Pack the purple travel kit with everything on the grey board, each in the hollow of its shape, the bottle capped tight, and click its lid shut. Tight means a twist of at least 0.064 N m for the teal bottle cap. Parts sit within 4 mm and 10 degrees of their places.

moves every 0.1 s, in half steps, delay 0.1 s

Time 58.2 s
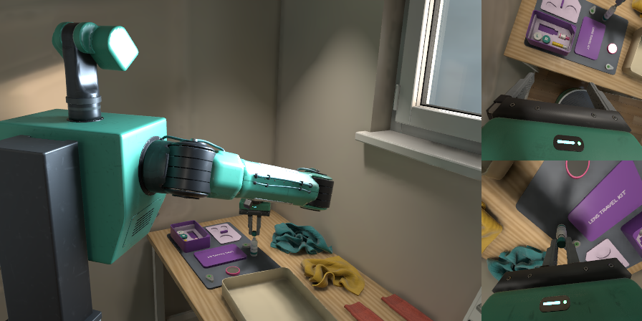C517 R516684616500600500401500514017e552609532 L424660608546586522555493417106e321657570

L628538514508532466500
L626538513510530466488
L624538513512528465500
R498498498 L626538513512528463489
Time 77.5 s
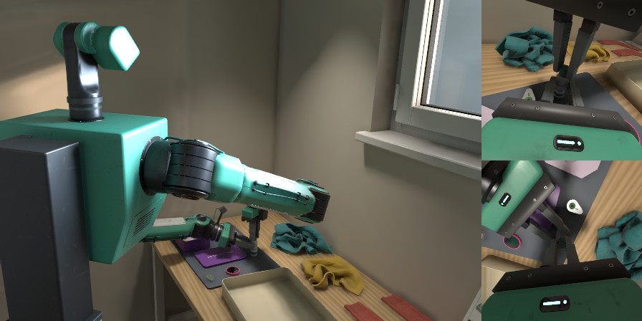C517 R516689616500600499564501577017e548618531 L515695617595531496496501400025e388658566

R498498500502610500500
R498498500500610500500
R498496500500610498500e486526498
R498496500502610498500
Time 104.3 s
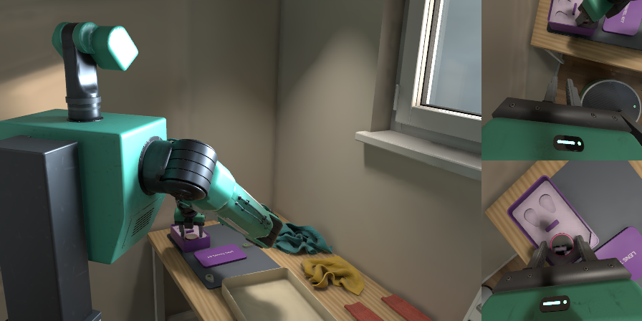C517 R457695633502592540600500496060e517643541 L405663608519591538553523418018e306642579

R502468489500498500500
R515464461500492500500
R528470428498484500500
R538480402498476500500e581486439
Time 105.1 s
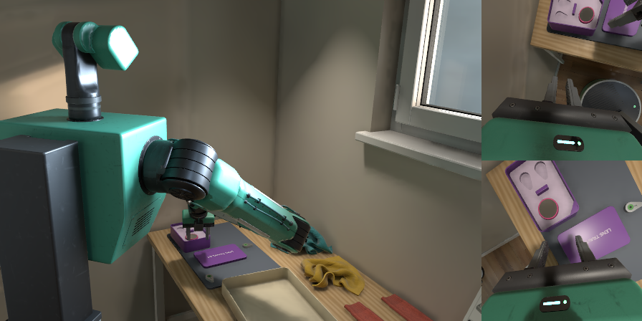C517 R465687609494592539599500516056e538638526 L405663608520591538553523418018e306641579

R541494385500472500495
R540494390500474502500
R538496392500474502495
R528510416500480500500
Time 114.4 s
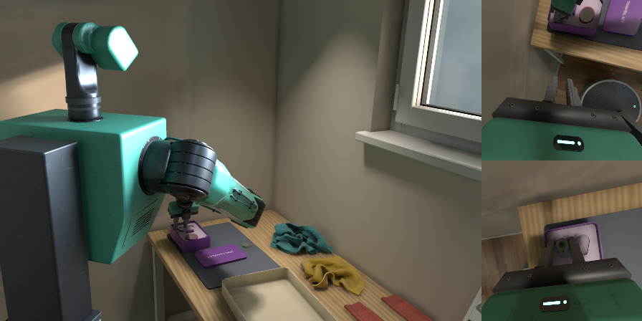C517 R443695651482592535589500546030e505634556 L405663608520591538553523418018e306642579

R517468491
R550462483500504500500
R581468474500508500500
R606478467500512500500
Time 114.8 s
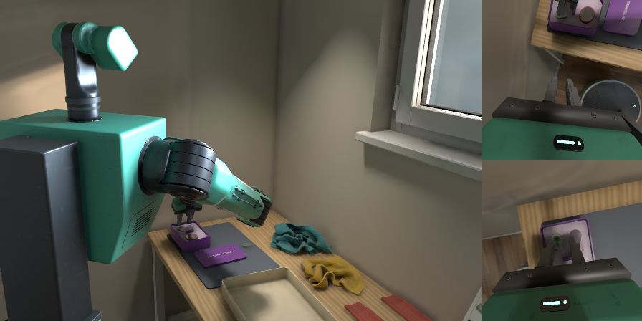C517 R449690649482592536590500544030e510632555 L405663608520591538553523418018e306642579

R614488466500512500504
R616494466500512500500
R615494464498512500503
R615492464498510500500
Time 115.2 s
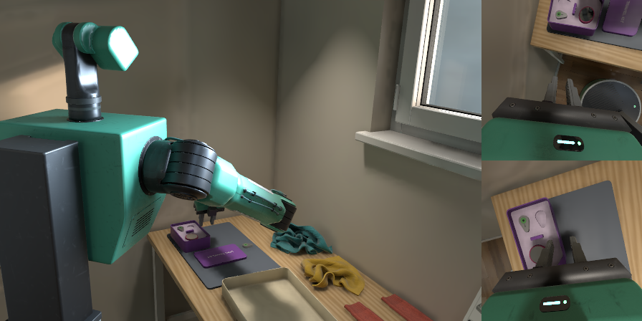C517 R472687642486592537593500536037e527631544 L405663608520591538553523418018e306642579

R617492463500510500504
R617494463500512500500
R613498464500512500503
R598510471500510500500
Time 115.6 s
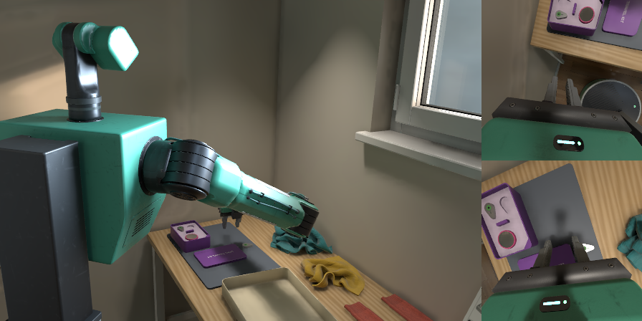C517 R497686635488592538596500528044e541628532 L405663608519591538553523418018e306642579

R578524480500508500504
R549544489
R524556498500502500503
R504550501
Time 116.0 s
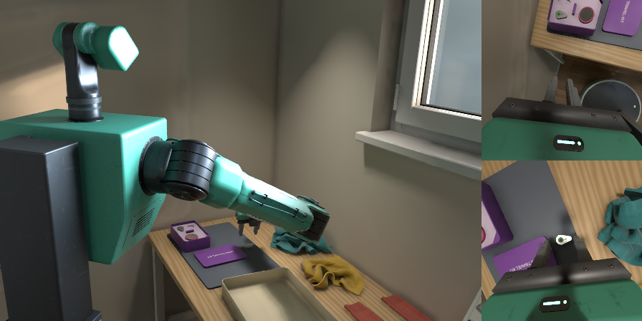C517 R511693631490592538597500524051e547628523 L405663608519591538553523418018e306642579

R498534500
R498514500
hold
hold
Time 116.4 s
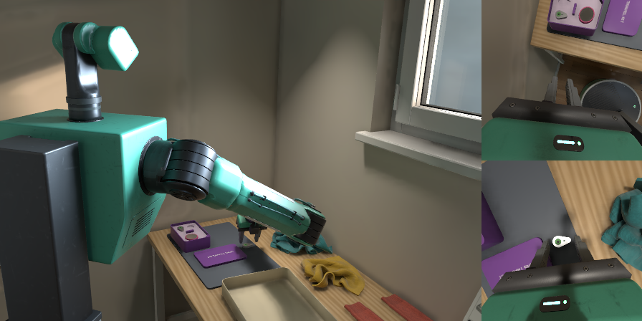C517 R512699632490592539597501524051e545631524 L405663608519591538553523418018e306642579

hold
hold
hold
hold
hold
R498498498
hold
hold
R498498498
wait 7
R498510502
R497520505502500498500
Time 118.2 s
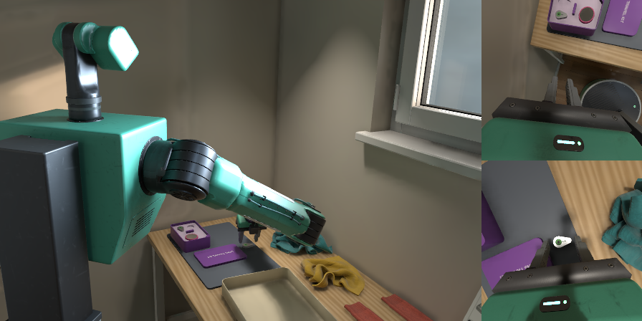C517 R511699632490592539597500524051e545631524 L405663608519591538553523418018e306642579

R497522505
R497514505
hold
hold
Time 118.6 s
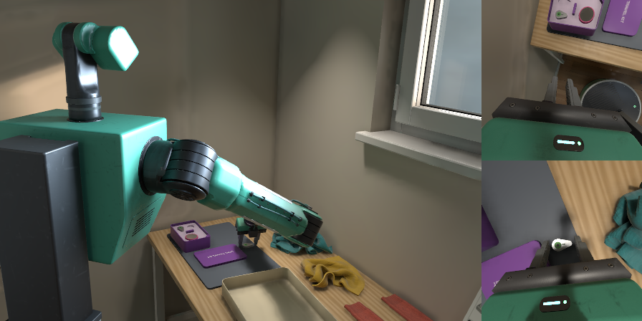C517 R511703633491592539597499524051e543633525 L405663608519591538553523418018e306642579

hold
R500498498502500500488
hold
hold
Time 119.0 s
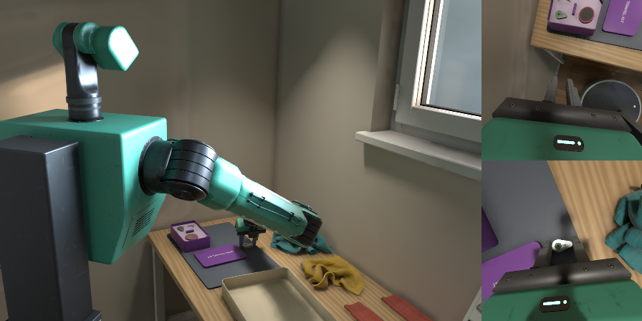C517 R511704633491591540597499524041e543633525 L405663608519591538553523418018e306642579

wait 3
R500500498
hold
hold
R500482498
R500464498
R496436501
R488424502498504500500
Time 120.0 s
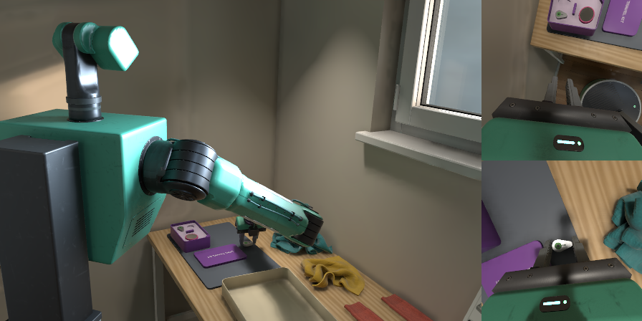C517 R511700633491591540597499524041e544632525 L405663608519591538553523418018e306642579

R469426509496520501500
R446448518492538501500e472490550
R420470528490556502500
R403488535490568500500
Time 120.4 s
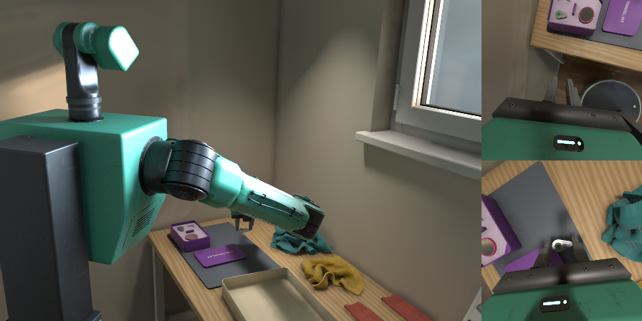C517 R505687635496592538599500510041e543628529 L405663608519591538553523418018e306642579

R393498537494572499500
R390498535498574498500
R394496535499574496500
R392496535501574496500e370494584
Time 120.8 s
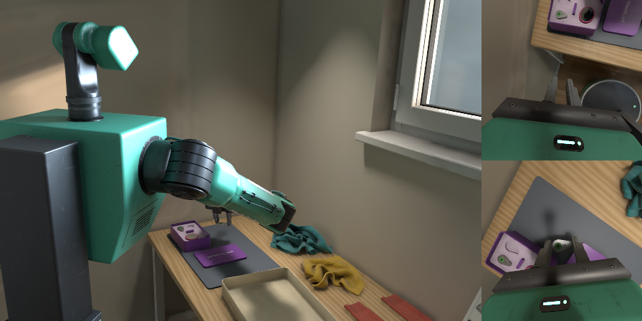C517 R484686643513594531592500461041e524632546 L405663608519591538553523418018e306641579

R396498534505570495500e378468582
R407502528507564493500e387452575
R429508523507552495500e400458556
R448516517507540495500e410476534
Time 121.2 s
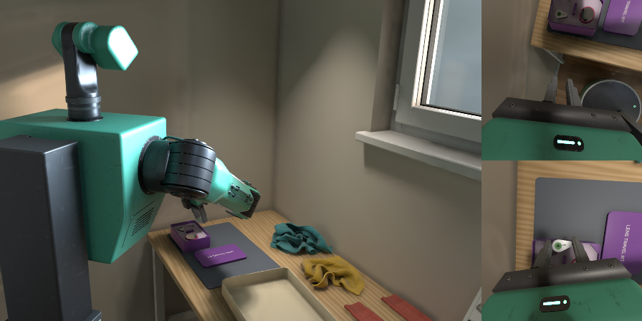C517 R463686651531593522562498421041e499627563 L405663608519591538553523418018e306642579

R473522507506522497500
R486522500
R498514498
hold
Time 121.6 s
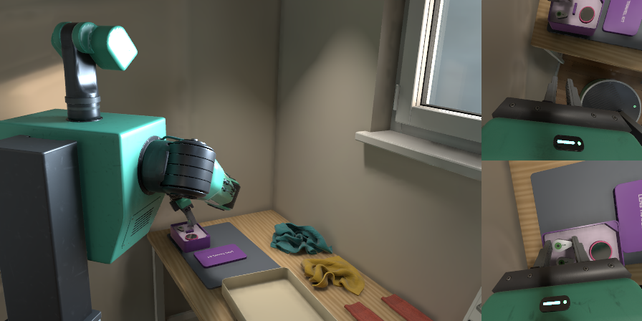C517 R455691653537591519546500411041e486625567 L405663608520591538553523418018e306642579

hold
hold
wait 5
R504498497
hold
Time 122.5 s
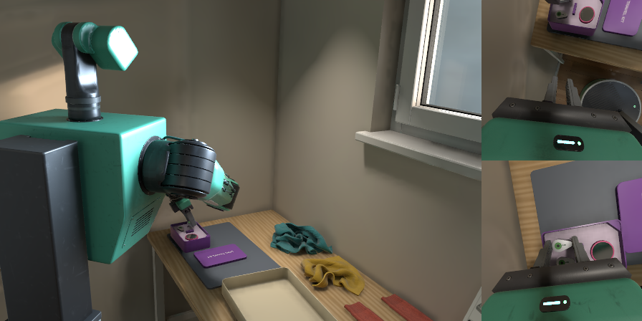C517 R455691654537591519546500411041e486625567 L405663608520591538553523418018e306642579

hold
R501498496
hold
hold
R502498498
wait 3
R500506500498500502500
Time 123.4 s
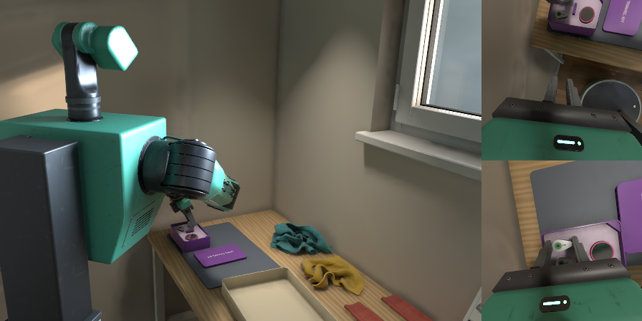C517 R455692653537591519546500411041e486625567 L405663608520591538553523418018e306642579

R500516500
R500518498498498502500
R500512498
hold
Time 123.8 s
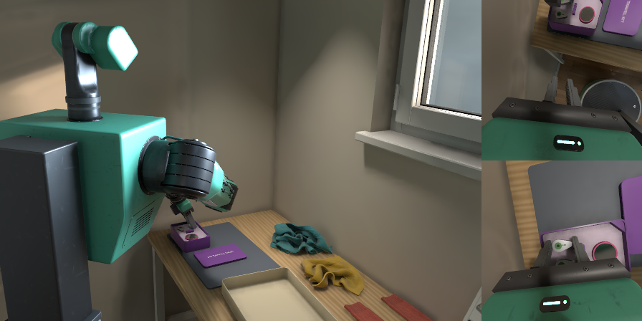C517 R455695654536592518547499412041e485626567 L405663608520591538553523418018e306642579

hold
hold
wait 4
R502498498502500500505
hold
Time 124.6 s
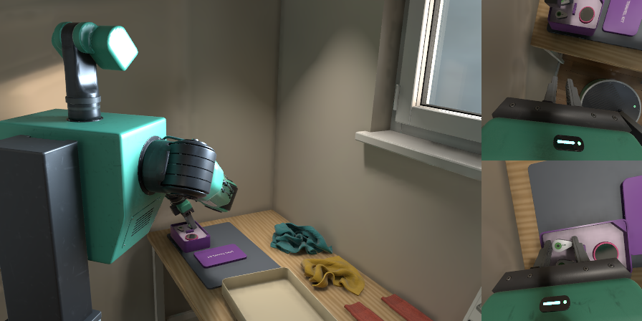C517 R455695654536592518547499412041e484626567 L405663608520591538553523418018e306642579

hold
hold
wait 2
R503482495
R506464489500504502500
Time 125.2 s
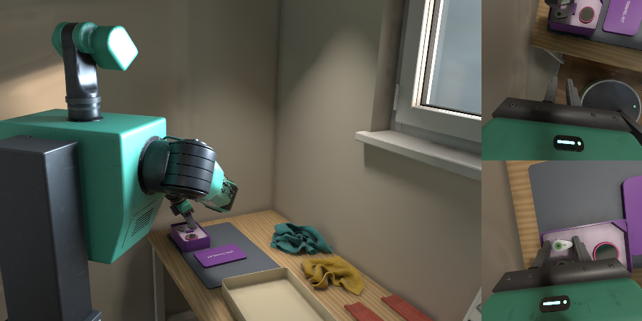C517 R455695654536591519547500412046e484626566 L405663608520591538553523418018e306642579

R520452474503516508500
R537454455507532515500
R559470431510552523500
R572488414513566528497 L504498497
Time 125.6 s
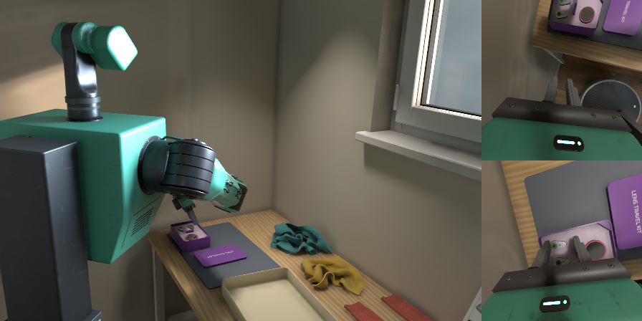C517 R458687649533593518537504407046e494626564 L405663608520591538553523418018e306642579

R577498407511572530500e609534428 L516502501498494498500
R579500405509574529500e604530421 L534508506491484495500
R577500405507574527495e589534415 L562518518484468493500e575524523
R578502403503574526490 L588526525478452490500e597508546
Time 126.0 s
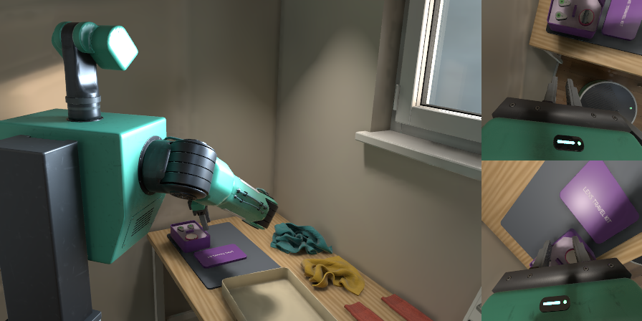C517 R473685632521597513487516402043e517633550 L408664609519591536557520420018e310643580

R577500405501574526500 L604528528474444490500e610492558
R576502410498574525495 L609530530474440490500e613484555
R567504417498566521500 L602528527476442492500e610482546
R555502430497558517500e512544419 L594526526479448494500e603484533
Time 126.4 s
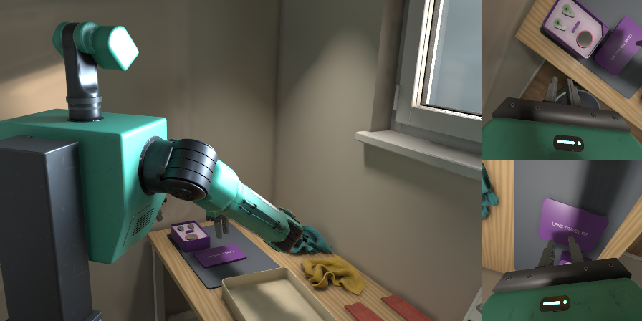C517 R489686612508599507437511423028e532641529 L429670615514596526584503446018e332643590

R543512444496548513494e472570424 L592526529479446496500
R534532453496538511500e452574433 L601528531477440498500e623496507
R523548470495524507496e459554452 L609530530477438498500e629482506
R513560483e475530472 L613530533480436500500
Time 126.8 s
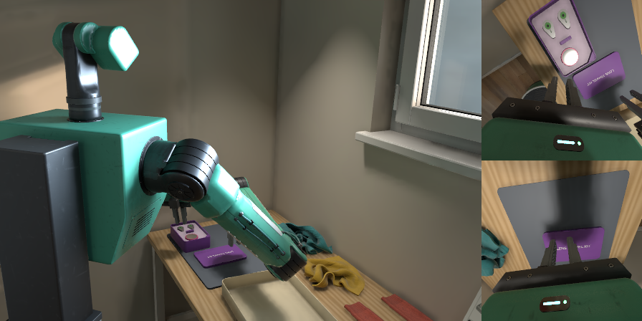C517 R499689600499600504413501450022e530653512 L449677622508599514599494484018e356642594

R503558493 L609530534480436503500
R499544496 L605530532483438505500
R498524498 L585532524487450504500
L555544515492464501500
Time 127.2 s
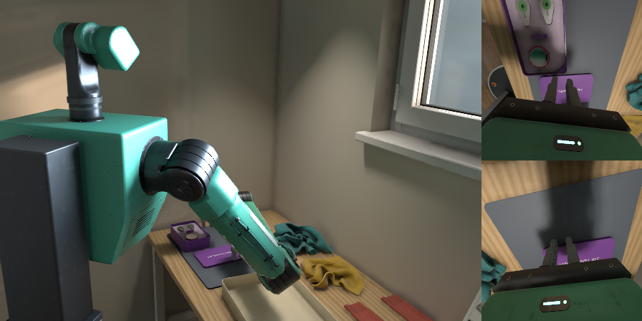C517 R501701598498600502411499455018e527658508 L473683629502600502595498531018e385636592

R496498499502500500497 L528556509496480501497
L509566505500492500497
L500562500
L496548499e511498494
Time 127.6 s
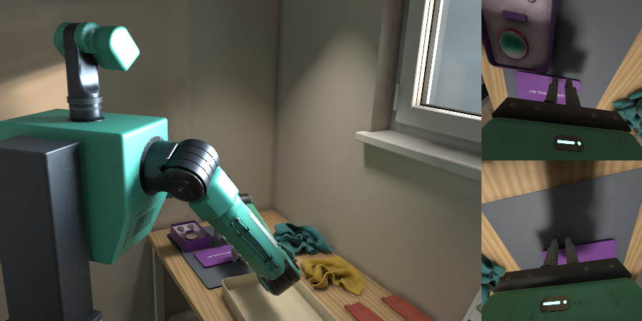C517 R501702598498600503411500454015e527658507 L481695631500600497588501547015e399632587

L496526499e506492501
L496508501
L498500498
hold
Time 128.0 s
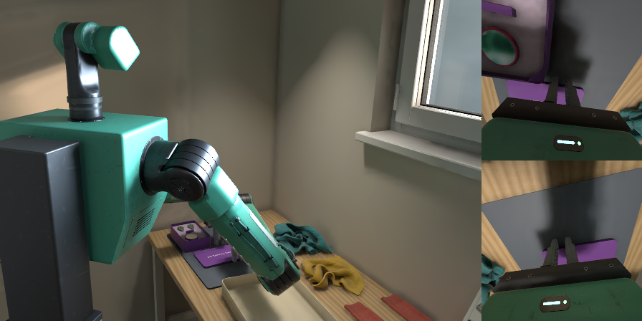C517 R501702598498600503411500455015e527658507 L481702631500600498588501547015e400632587

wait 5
R498498500
R494498501 L496496499
hold
hold
hold
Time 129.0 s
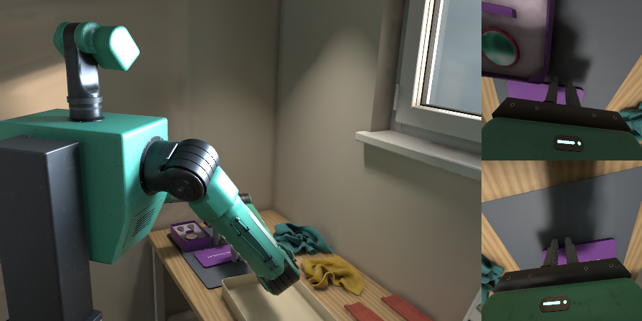C517 R500702598498600503411499454015e526658507 L481702631500600498588501547015e400632587

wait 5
R494506501500500498500
R492514501500498498500 L496498499
R490516504 L495508497
R492512503 L497516494
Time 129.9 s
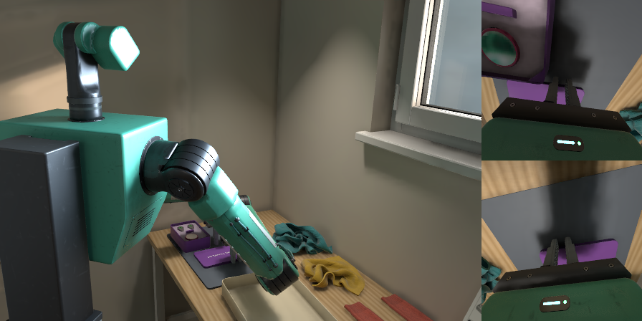C517 R500704598499600503411500454015e526658508 L481702631500600498588501547015e400632587

R493506505 L501514492
R493502505 L501506492500502498500
R493498507 L502500489
R495498505 L500498490500500500500
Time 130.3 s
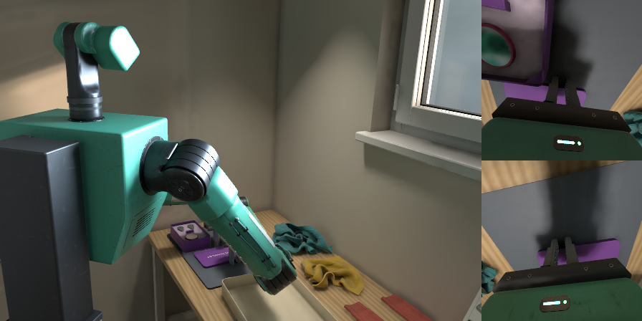C517 R498706599499600503411500454015e524659509 L481705630501600498589500546015e401633586

R495496505 L502498489
hold
hold
R495482505 L504484489
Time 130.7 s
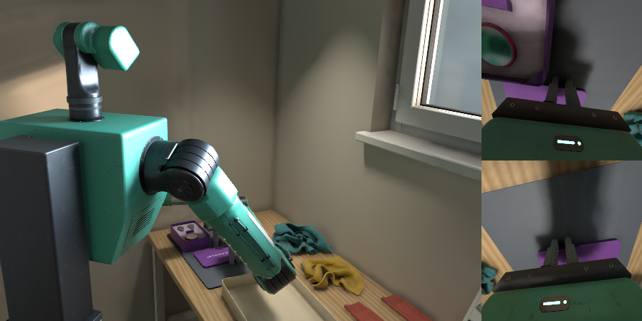C517 R499706600499600502411500454015e524659509 L481705630500600499589501546015e401633586

R499468506502498500500 L504470489498498498500
R511456514502484500500 L503456491498486498500
R521450525502470502500 L501452492498472498500
R528446530502462502500 L503448493498464498500
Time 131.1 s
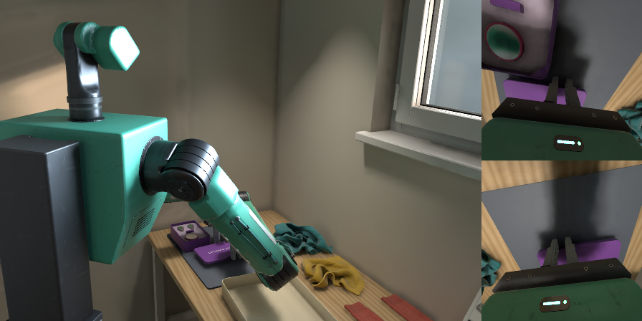C517 R501700601500600501415500448015e526657511 L481699630500600499585500552015e399632587

R526448532502460502500 L501450494498460498500
R512458536502460502500 L491458493497460496500
R497470541502462502500 L477468498497462496500
R477480545502462502500 L464480502498462498500
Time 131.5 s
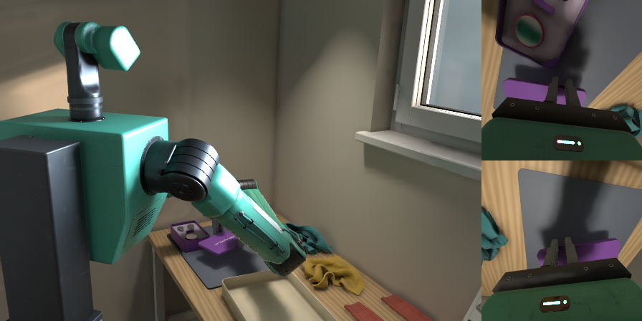C517 R506691607499600501432500426015e531650517 L479691631501600500567500574015e395632589

R466488549502460502500 L454490504498462498500
R458494550502460502500 L448496505498462498500
R454496553502460502500 L446496505498462498500
R450496551502460502500 L448496505498462498500
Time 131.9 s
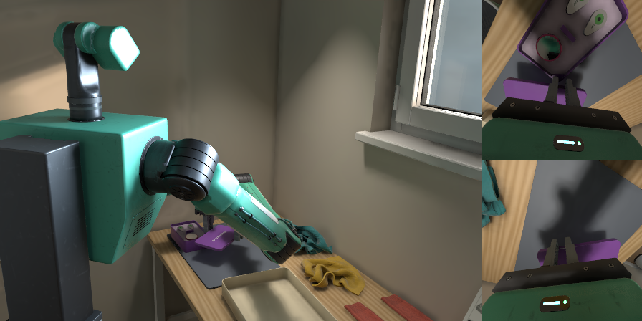C517 R501690617498600500455499411015e529646527 L469689633501600500545500590015e386637591

R450498549503460504500 L450498503500462498500e460528493
R446496550503460504500 L450496505500462498500
R446496550500460502500 L452498502499462496500
R443496548500460502500 L454498502499460496500
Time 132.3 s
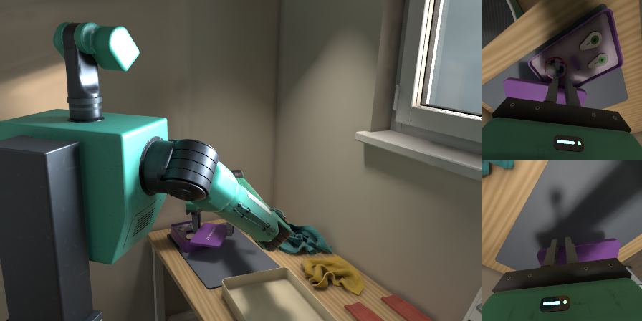C517 R492690627498600500481499402015e523642538 L458689635501600500519499598015e376642590

R440498549501460504500 L454498502500460498500
R439498545503460504500 L458496503500462498500
R439496545502460502500 L458496503500462498500
R437496544500460502500 L462496501499460496500
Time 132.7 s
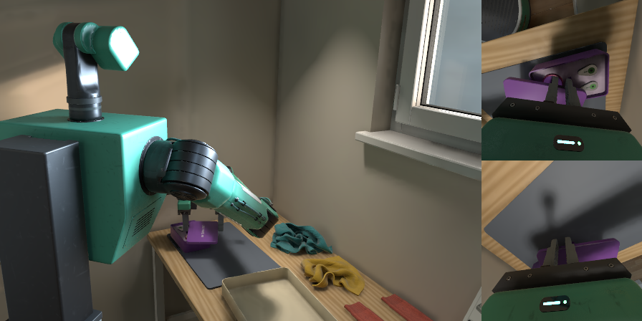C517 R483690638498600499509499400015e514637549 L447689636501600501491499600015e368647588

R434498542501458504500 L462496503499460496500
R434498540501460504500 L464498502500462498500
R435498536501462504500 L468496504502462498500e488520480
R448498525498470502500 L478496504502470498500e503524471
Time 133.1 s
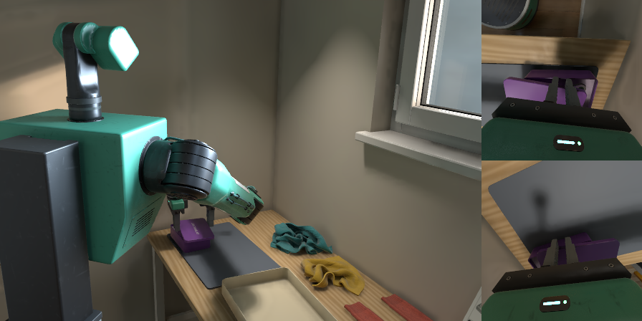C517 R472690647499600498536499407015e503631558 L438690636501600501464499593015e361651586

R462498513498478502500 L488496502502480498500e515524471
R476496504 L498494500e515514481
hold
R489498494
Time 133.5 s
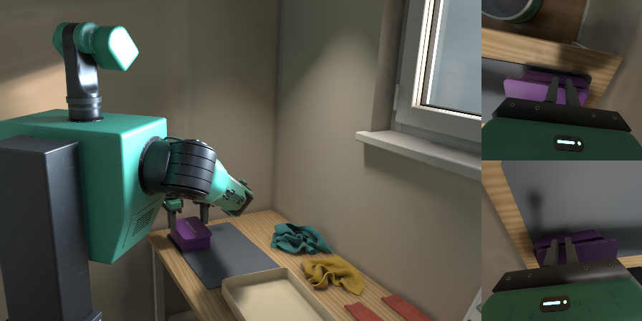C517 R467690651499600498547498412015e496627563 L435690636501600501453499589015e362655580

hold
L507496503
hold
hold
R491498493499498504500
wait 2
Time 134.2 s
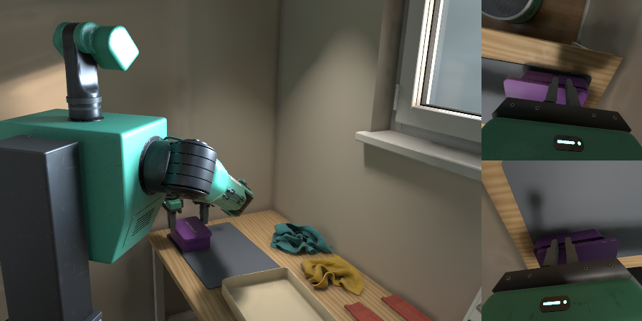C517 R467690651499600498547499412015e496627564 L435690636500600501453499589015e362655580

R484498501500498502500 L501496508503498495500
R479500510502496502500 L498498514505496495500
R479502510504496501500 L497504517507496495500
R481506505 L498508514
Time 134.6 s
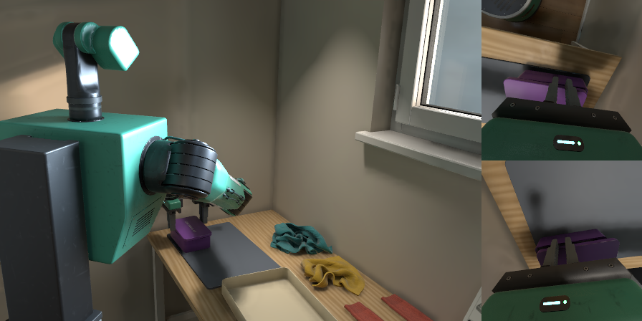C517 R466690653499600499547500412015e494626564 L434690637501600502452499588015e361655580

R486508498500498502500 L503506508
R489506496 L507502503
R491504495 L509500505
R491500497 L507498507
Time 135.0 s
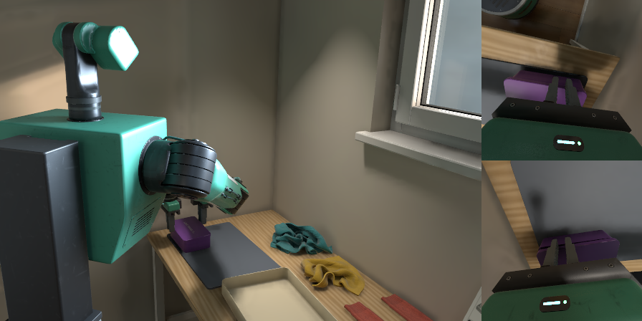C517 R465692654500600501548501412015e492626565 L433692639502600504452498588015e360656580

R492498499 L508494509
R492498501 L508494511
hold
R489500496496498503500 L507496505500500498500
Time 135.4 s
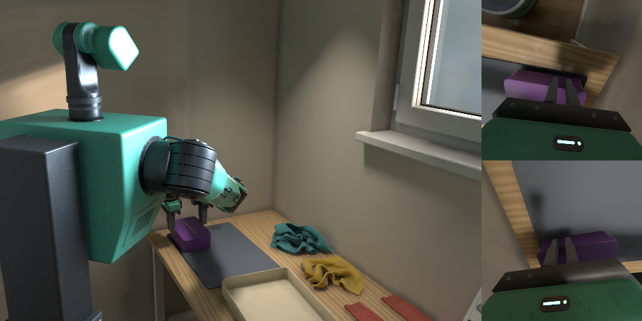C517 R465692656500600501548501412015e491625566 L433693640502600504452498588015e361655580

R491506493494498503500 L509498503498500498500
R491508493493498505500 L509500503498500498500
R490510492493500505500 L507500503498500498500
R488508492493500505500 L506500501496498499500
